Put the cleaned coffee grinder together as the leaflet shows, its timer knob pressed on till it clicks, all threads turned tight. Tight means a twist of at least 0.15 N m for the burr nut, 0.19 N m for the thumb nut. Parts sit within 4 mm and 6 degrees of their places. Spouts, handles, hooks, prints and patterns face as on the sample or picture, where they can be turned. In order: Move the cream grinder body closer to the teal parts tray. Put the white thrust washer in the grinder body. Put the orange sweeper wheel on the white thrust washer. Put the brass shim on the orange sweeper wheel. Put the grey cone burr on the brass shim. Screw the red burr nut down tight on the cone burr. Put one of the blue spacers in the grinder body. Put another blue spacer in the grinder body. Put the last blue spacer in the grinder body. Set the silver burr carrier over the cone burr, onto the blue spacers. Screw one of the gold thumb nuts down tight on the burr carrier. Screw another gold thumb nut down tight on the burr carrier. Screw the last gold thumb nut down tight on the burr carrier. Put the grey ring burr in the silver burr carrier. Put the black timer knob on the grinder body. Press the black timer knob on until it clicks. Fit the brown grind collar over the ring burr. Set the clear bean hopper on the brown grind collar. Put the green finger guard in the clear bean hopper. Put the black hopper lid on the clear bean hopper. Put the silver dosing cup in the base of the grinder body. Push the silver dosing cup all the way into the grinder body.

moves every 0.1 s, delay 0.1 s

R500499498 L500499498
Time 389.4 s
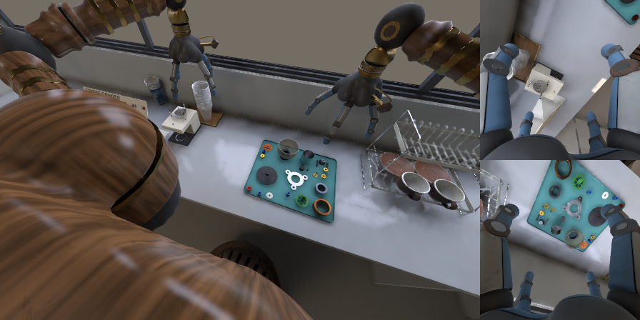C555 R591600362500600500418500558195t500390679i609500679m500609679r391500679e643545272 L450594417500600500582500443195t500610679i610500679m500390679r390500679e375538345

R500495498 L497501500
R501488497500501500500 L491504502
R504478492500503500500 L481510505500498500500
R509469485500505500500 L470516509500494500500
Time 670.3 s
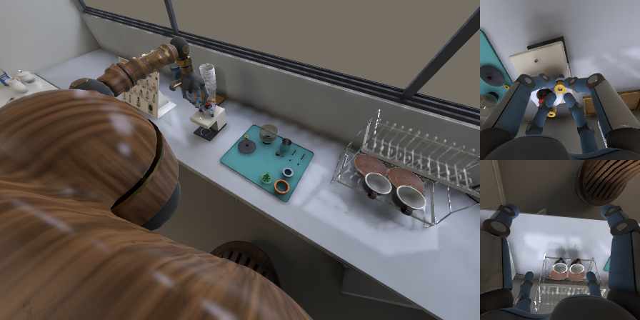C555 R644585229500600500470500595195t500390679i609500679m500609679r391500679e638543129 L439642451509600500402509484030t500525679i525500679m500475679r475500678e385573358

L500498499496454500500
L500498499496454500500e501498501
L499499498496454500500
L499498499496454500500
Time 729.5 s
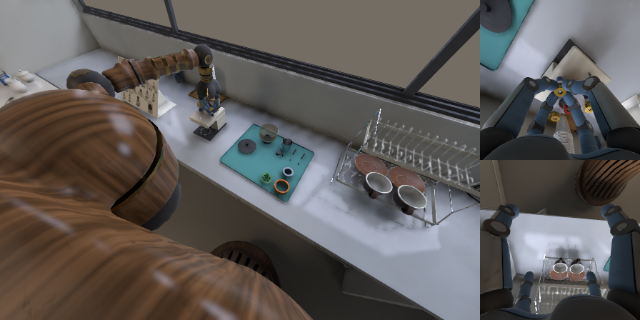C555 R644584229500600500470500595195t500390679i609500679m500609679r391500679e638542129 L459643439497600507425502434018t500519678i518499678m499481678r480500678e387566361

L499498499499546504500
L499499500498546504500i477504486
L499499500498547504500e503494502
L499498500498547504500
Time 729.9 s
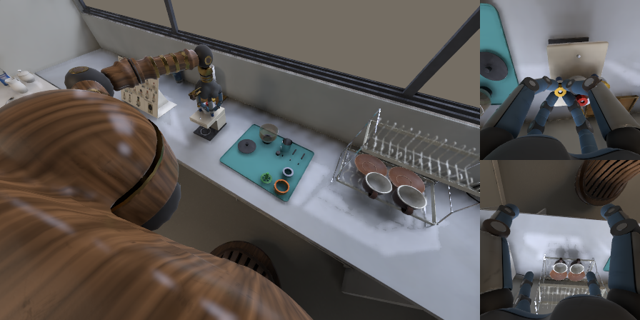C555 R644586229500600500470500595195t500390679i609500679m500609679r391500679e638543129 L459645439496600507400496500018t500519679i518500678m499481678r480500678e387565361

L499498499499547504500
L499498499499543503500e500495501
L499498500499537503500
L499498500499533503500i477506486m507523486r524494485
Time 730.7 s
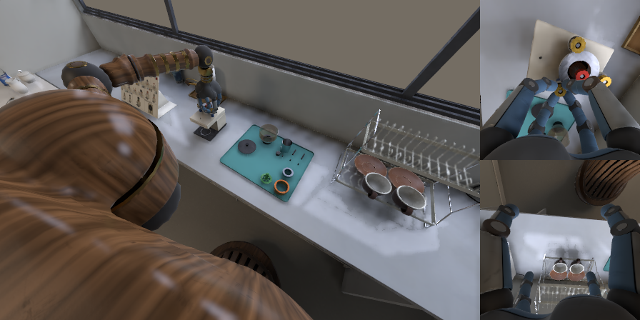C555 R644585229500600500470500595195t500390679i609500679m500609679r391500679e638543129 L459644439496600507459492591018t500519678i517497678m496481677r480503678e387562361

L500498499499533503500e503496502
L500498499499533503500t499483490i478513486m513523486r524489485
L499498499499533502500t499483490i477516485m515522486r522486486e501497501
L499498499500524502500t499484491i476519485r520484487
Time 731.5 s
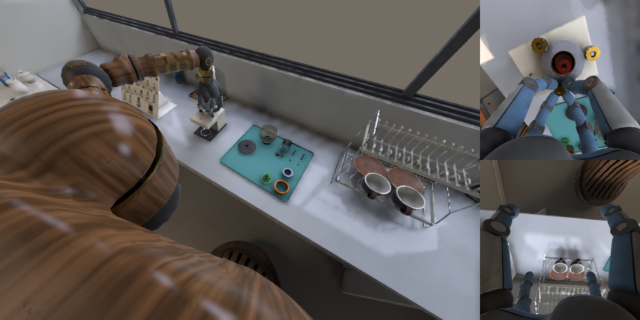C555 R644586229500600500470500595195t500390679i609500679m500609679r391500679e638544129 L459645439496600507515493599018t500519679i519499679m499481678r482501677e388561362

L499499499499519501500
L499499499499522502500t499483490m512522486r521488486
Re501500502 L499499499500521502500e502496501
L498499499500513501500t499484490i474503484m513523485r520488487
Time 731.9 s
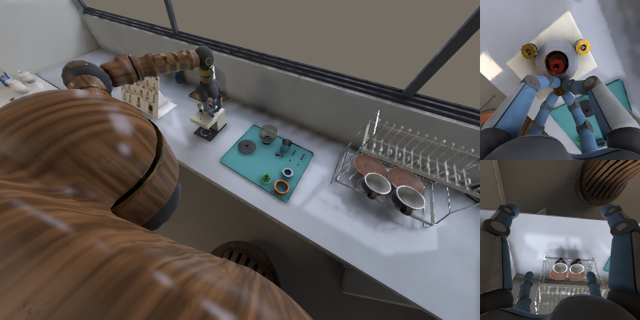C555 R644586229500600500470500595195t500390679i609500679m500609679r391500679e638543129 L459645439496600507539495592018t500518678i517511677m499480678r483500676e388561361

Lt499485491i480490489m512524485r516496491
Li483484490m510524485r511502494
Li481484489m511524485r512502493
L498500499i481485488
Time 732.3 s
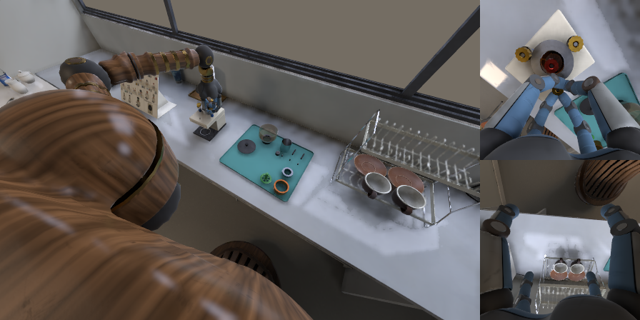C555 R643585229500600500470500595195t500390679i609500679m500609679r391500679e637543129 L459644439496600507546495589017t500517677i511515674m499480678r485495675e388559362

Lm512525484
Li482485489m511525484r512502493
Li482484489m512525484
Lt500488493i484487491m509522487r510502495
L497500499t500495498i493496497m504509496r504501498
Lt500501500i501500500m500499500r500499500
Lt500501500i502499500r499500500
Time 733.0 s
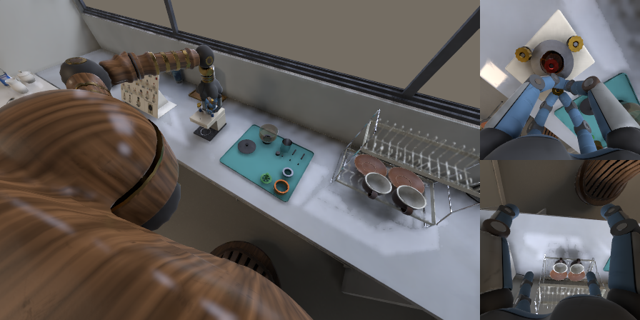C555 R643585229500600500470500595195t500390679i609500679m500609679r391500679e637543129 L460644439496600507546495589019t500518678i512516674m499479679r485495676e388559362

Lt500502499i504498500m501498500r499500499
L498500499t500502499i504498500m502498500r499500499
Lt500504500i505498500m501496500r497499500
Lt500503500r497499500
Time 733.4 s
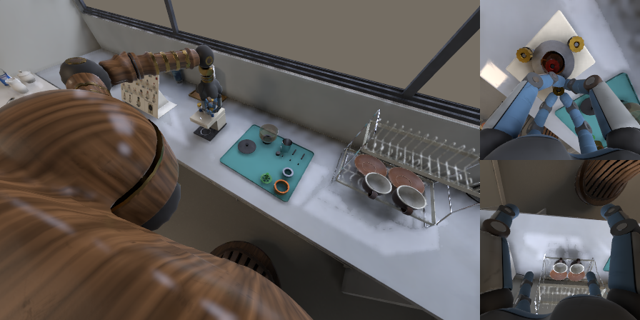C555 R644585229500600500470500595195t500390679i609500679m500609679r391500679e637543129 L459644439496600508546495589024t500521677i517516674m499477679r482495676e388559362

Li501499500m500499500r498499499
L498496499
L497491499t500502500i504493502r498503501
L497486499499500499500t500502501i506491503r497504503
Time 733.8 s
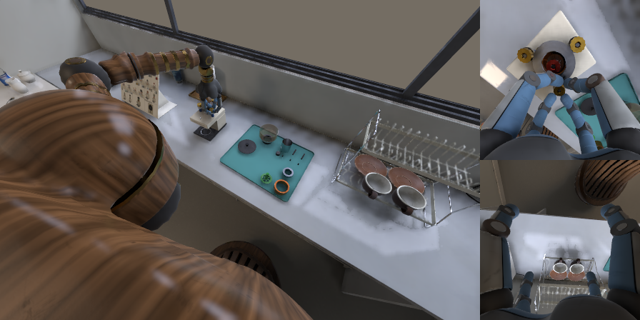C555 R644585229500600500470500595195t500390679i609500679m500609679r391500679e638543129 L459643439496600508546495589029t500523678i519514674m499475679r479494675e388558361

L498482499497500498500
L499479499495500498500t500501501i504494502m501500500r498502502
L500479500494500497500i502495502r498502501
L500483500m500499500e505491503
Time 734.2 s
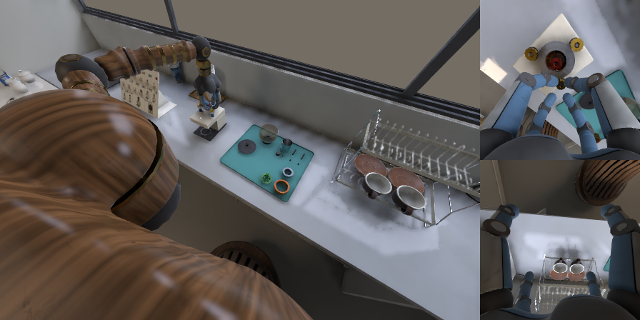C555 R644585229500600500470500595195t500390679i609500679m500609679r391500679e638543129 L459635439499600502546499589031t500525679i525503678m500475679r476499678e388556362

L499489499
Li500499500
Li500499500
hold
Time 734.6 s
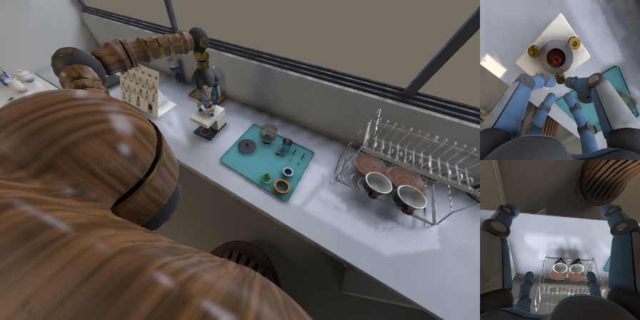C555 R644584229500600500470500595195t500390679i609500679m500609679r391500679e637542129 L458631439500600500546500589032t500526679i526501679m500474679r475500679e388553362

L500499499
L500499499
hold
L500499499
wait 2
L500499499r499500500
Lt500509503i513500504m500492503r487500505
Lt500533508i540500509m500467508r456500508
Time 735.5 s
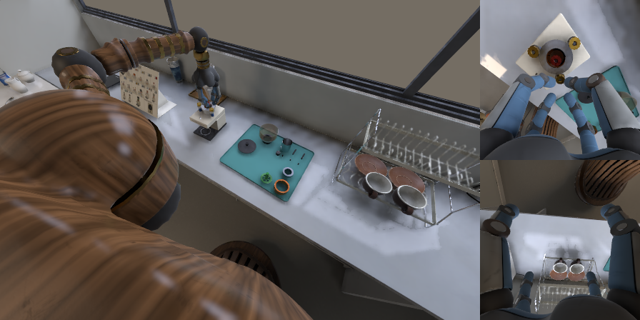C555 R644584229500600500470500595195t500390679i609500679m500609679r391500679e638542129 L459631439500600500546500589033t500526679i526500679m500474679r474500679e389553362

Lt500556506i583500499m500439506r414500498
Lt500565498i598500479m500430497r402500478
Lt500549492i575500472m500449492r432500476
Lt500528493r468500482
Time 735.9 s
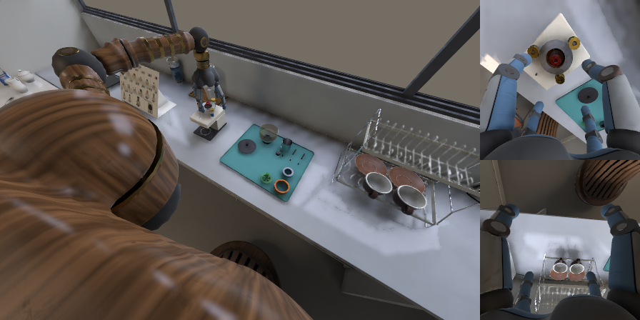C555 R644584229500600500470500595195t500390679i609500679m500609679r391500679e638542129 L459631439500600500546500589167t500593684i620500676m500407684r379500675e389553362

Li515500489r487500490
Li507500494r491500492
hold
L500499498t500494500m500501500
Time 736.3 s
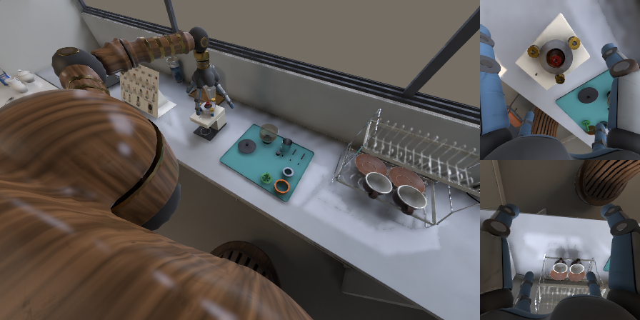C555 R644584229500600500470500595195t500390679i609500679m500609679r391500679e638542129 L459631439500600500546500589195t500611679i645500658m500391679r356500659e389553362

L504500495t500488500m500507500
L510502491t500488500m500512500
L521505483500501500500t500491500m500511500
L530508475499503500500t500494500m500510500e506503505
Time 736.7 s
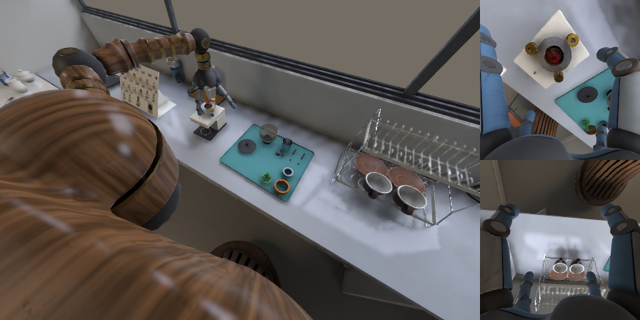C555 R644584229500600500470500595195t500390679i609500679m500609679r391500679e638542129 L462632437500600500546500589178t500598679i644500659m500401679r354500657e389554362

L537510471499504500500t500495500m500511500e509503507
L540510469500504500500t500495499m500511499e512504509
L541511467500505500500t500494499m500511499e514505510
L541510467500505499500t500493500m500511500e516505511
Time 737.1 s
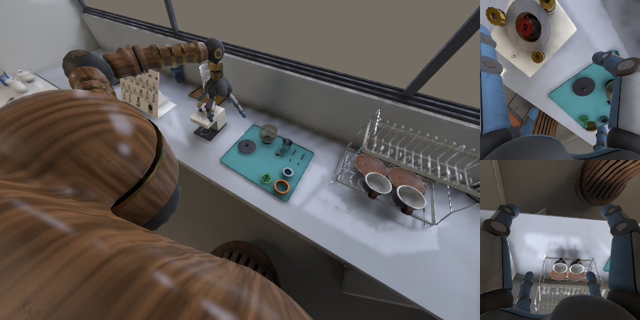C555 R644585229500600500470500595195t500390679i609500679m500609679r391500679e637543129 L478637424500600500551500586156t500591679i644500659m500415679r354500657e394556366

L540511467499505499500t500492500m500513500
L540510468499505500500t500492500m500513500
L540511468500504500500t500492500m500512500e525507515
L540511468500504499500t500492500m500512500e525506514
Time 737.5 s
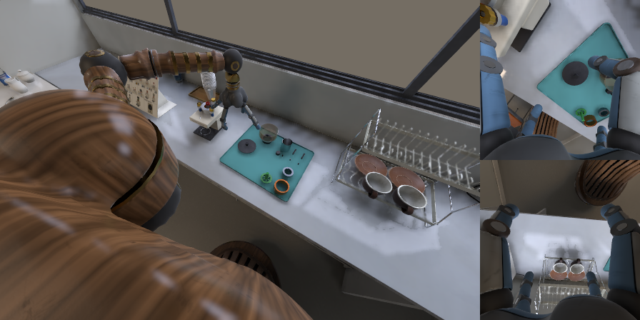C555 R644584229500600500470500595195t500390679i609500679m500609679r391500679e637542129 L497641410499600500557500582131t500581679i644500659m500430679r354500657e403558371

L540511468500505499500t500492500m500512500e527509515
L540511467499505499500t500492500m500512500e532509515
L540510468500505500500t500489500m500512500
L540511469500505500500t500488500m500512500
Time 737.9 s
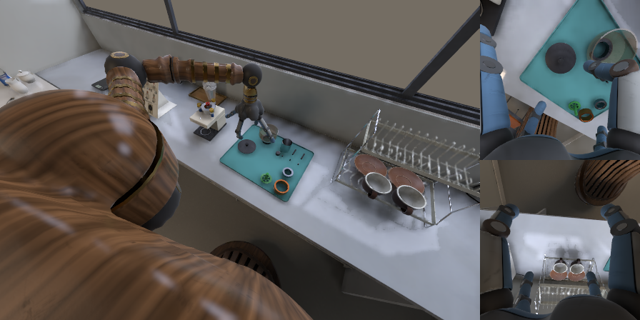C555 R644585229500600500470500595195t500390679i609500679m500609679r391500679e637543129 L515647396500600500563500578106t500570679i644500659m500444679r354500657e416562378

L540511468500505499500t500488500m500511500
L540511467500505499500t500488500m500505500e537511511
L540511468500505499500t500488500m500504500e540509510
L540511468499505499500t500488500e543508509
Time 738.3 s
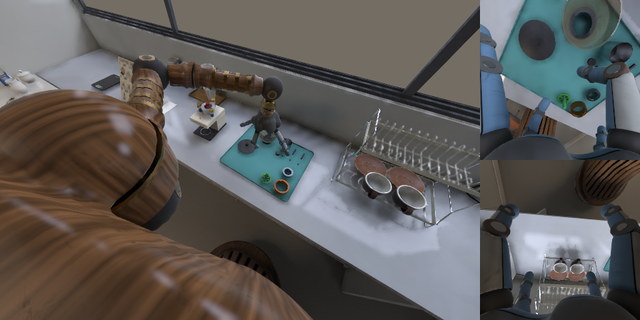C555 R643586229500600500470500595195t500390679i609500679m500609679r391500679e637543129 L534653382500600500569500572079t500554679i644500659m500455679r354500657e433567383

L539512468500504500500t500499499i502500498m500504499
L539512469500504500500t500496498i499500500m500510497r504500503
L538516470500505499500t500496500i502500498m501500500r500501500
L536520470500505499500t500495500i502500498m500504499r500500501e542515500
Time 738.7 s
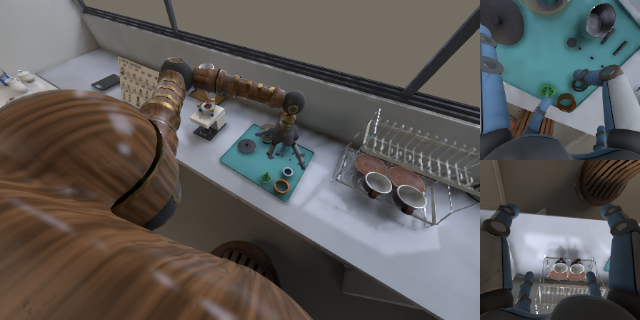C555 R643585229500600500470500595195t500390679i609500679m500609679r391500679e637542129 L552658368499600500574501568065t500546678i641500662m500462677r356500659e453572385

L529523476t500491497i501500499m500511496r504500503e537515498
L521524482500501499500t500499501i505500496m500496501r499500499e526516497
L511520490i505500496r498500498
L503512496m500491503
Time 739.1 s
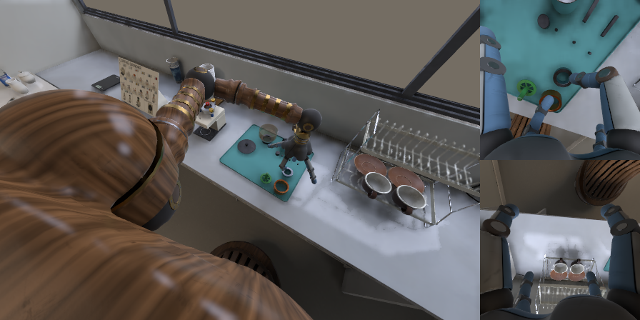C555 R643585229500600500470500595195t500390679i609500679m500609679r391500679e636543129 L564669358499600500576501565058t500541678i641500662m500463677r356500659e465578384

L500506499i503500497
hold
hold
hold
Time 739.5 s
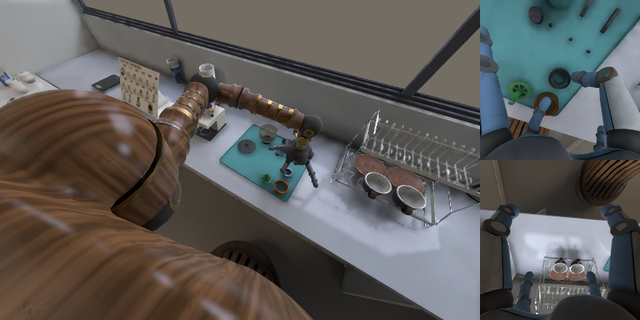C555 R643585229500600500470500595195t500390679i609500679m500609679r391500679e637543129 L565672358500600500576500565065t500542679i645500658m500458679r355500658e466580384

hold
L498499500
L497499501
hold
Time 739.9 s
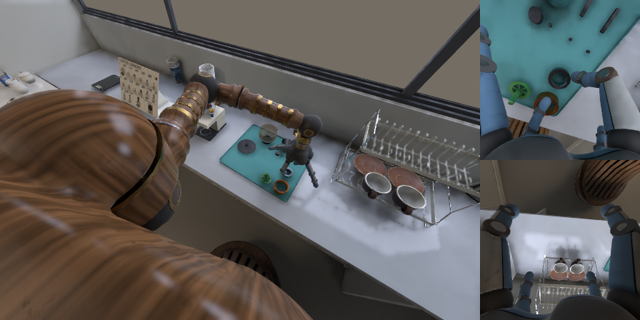C555 R643585229500600500470500595195t500390679i609500679m500609679r391500679e637543129 L564672358500600500576500565065t500542679i646500658m500458679r355500658e465579384

hold
hold
L499505499
L498511500
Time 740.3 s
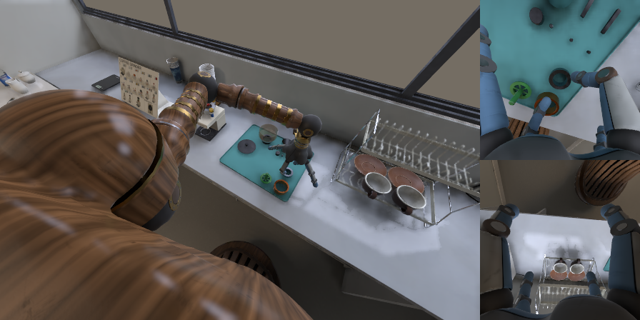C555 R643585229500600500470500595195t500390679i609500679m500609679r391500679e637543129 L564672358500600500576500565065t500542679i646500658m500458679r355500658e465580384

L498517500
L498520500
L498516500
L498511500
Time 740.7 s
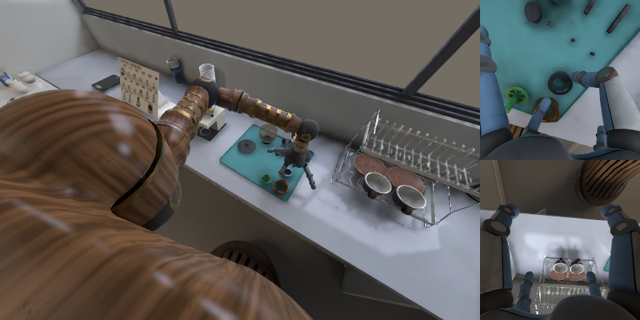C555 R643585229500600500470500595195t500390679i609500679m500609679r391500679e637543129 L564680358500600500576500565065t500542679i646500658m500458679r355500658e466585383

L499508500
L499506500
L499503500
hold
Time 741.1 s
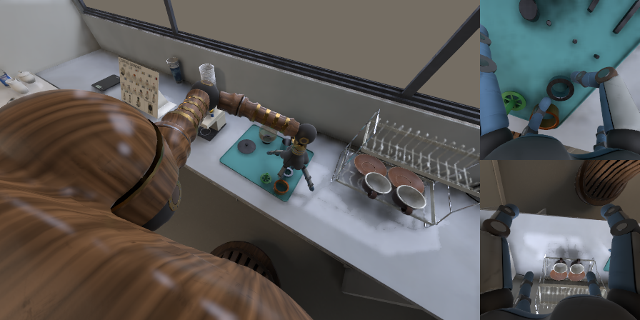C555 R643585229500600500470500595195t500390679i609500679m500609679r391500679e637543129 L564683358500600500576500565065t500542679i646500658m500458679r355500658e466586383

hold
Lt500494500m500505500
Lt500488500m500511500
Lt500487500m500512500
Lt500499499m500501499
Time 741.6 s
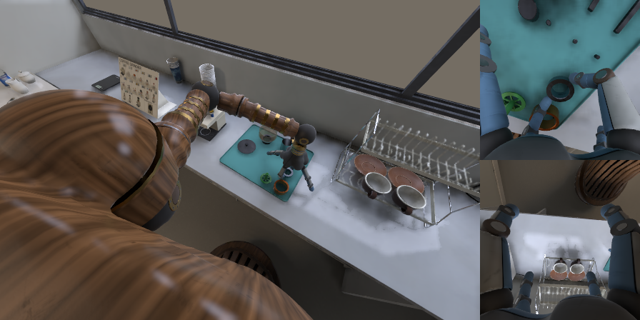C555 R643585229500600500470500595195t500390679i609500679m500609679r391500679e637543129 L564683358500600500576500565053t500536680i646500658m500463679r355500658e466586383

L498500499t500495496i497500502m500508495r503500503
Lt500489494i492500506m500516492r506500505
Lt500485493i492500506m500520491r508500506
Li492500506r508500506
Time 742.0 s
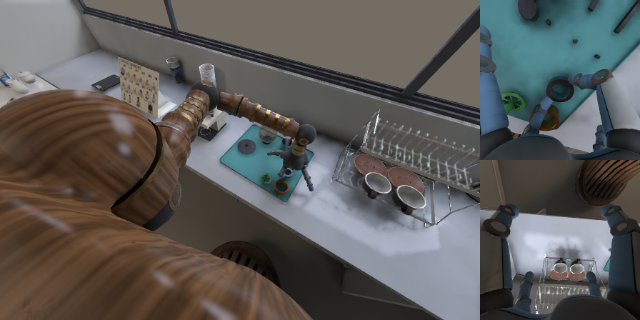C555 R643585229500600500470500595195t500390679i609500679m500609679r391500679e637543129 L564683358500600500576500565052t500535679i640500662m500464678r359500661e466587382

Li492500506r508500506
Li492500505m500520491r508500505
L499497500i492500505r508500505
L499494500i492500505r508500505
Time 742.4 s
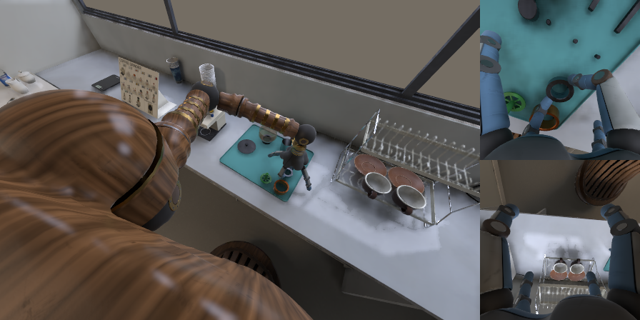C555 R643585229500600500470500595195t500390679i609500679m500609679r391500679e637543129 L564683358500600500576500565051t500535678i631500669m500464678r369500668e466587383

L499490500i493500504r508500505
L498487499i493500504r508500504
L498486499i493500504r508500504e502490502
L499486500i494500503r507500504
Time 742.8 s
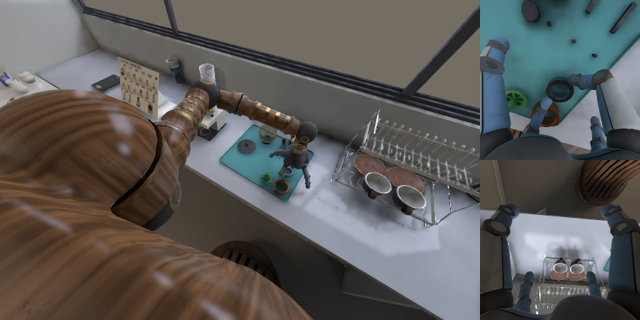C555 R643585229500600500470500595195t500390679i609500679m500609679r391500679e637543129 L564679358500600500576500565051t500535678i622500674m500464678r379500674e465583383

L499489500i495500503
L498494500
hold
hold
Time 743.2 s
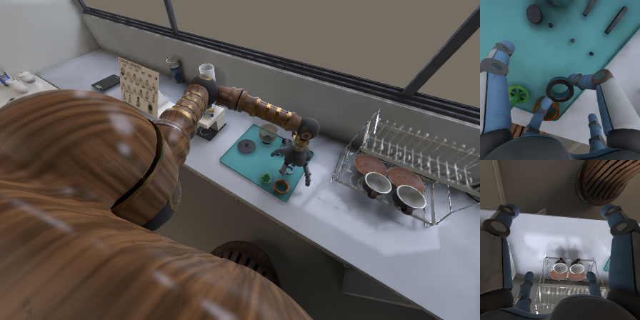C555 R643585229500600500470500595195t500390679i609500679m500609679r391500679e637543129 L564676358500600500576500565051t500535678i616500677m500464678r384500677e465582384

L499499499
hold
hold
L499499499
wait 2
